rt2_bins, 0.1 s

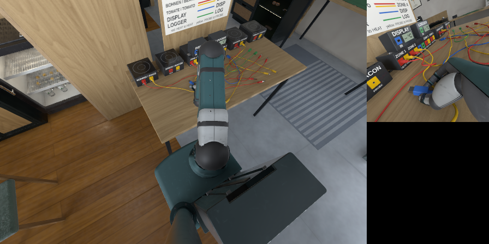R 591 -274 814, 87 15 -47, 17 -99 0, 3, tips 14 35 123, 15 62 125, 7 45 63. Base. Head -30 62. Camera -4 141 1579, 41 -23 -88, -49 -87 0

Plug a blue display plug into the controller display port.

0 128 128 128 128 128 128 255 129 130 127 129 126 127 128 128 128 128 128 128 128 128
